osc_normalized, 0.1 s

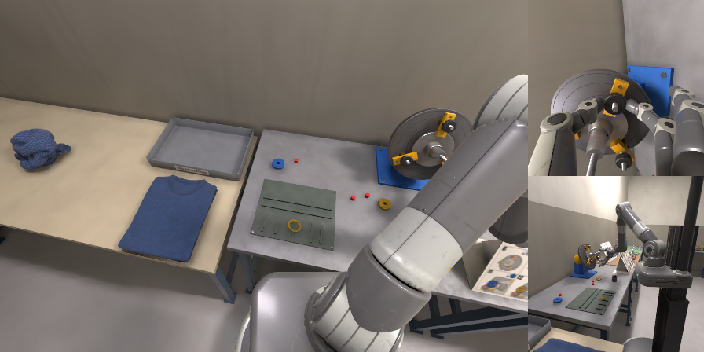R 509 -499 1045, 89 -19 -42, -37 26 -89, 34, tips 0 -31 176, 30 96 176, 0 26 178, -30 96 176. Base. Head 0 54. Camera 13 157 1694, 59 0 -81, 0 -100 0

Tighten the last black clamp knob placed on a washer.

[0.001, 0.002, 0.002, 0.256, -0.058, -0.124, 0.75, 0.000, 0.000, 0.000, 0.000, 0.000, 0.000, 0.000, 0.000, 0.000, 0.000, 0.000, 0.000, 0.000, 0.000, 0.000, 0.000, 0.000]
